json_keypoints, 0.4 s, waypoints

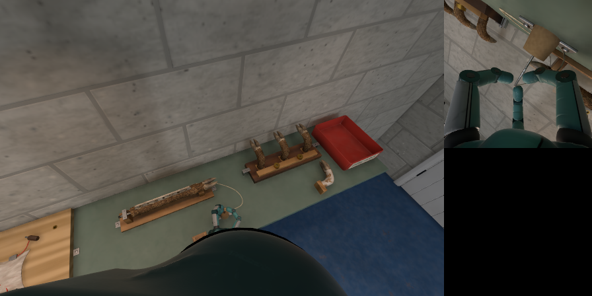R 371 99 81, 97 23 -6, -23 97 0, 19, tips 0 -18 137, 15 9 137, -15 9 137. Base. Head 17 54. Camera 100 22 860, 56 17 -81, 30 -96 0
{"arm": {"points": [254.4, 70.9, 88.2, 375.4, 79.7, 81.2, 366.4, 117.5, 81.1], "thumb": [0.0, -17.7, 136.8], "index": [15.5, 8.9, 136.7], "middle": [-15.2, 8.8, 136.6]}, "base": [0.0, 0.0, 0.000], "head": [0.300, 0.940]}

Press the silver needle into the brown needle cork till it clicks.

{"arm": {"points": [242.7, 70.8, 130.8, 363.4, 75.1, 116.9, 355.7, 113.1, 115.9], "thumb": [0.0, -17.3, 137.0], "index": [14.9, 8.6, 136.6], "middle": [-15.2, 8.4, 136.5]}, "base": [-0.1, 0.0, 0.000]}
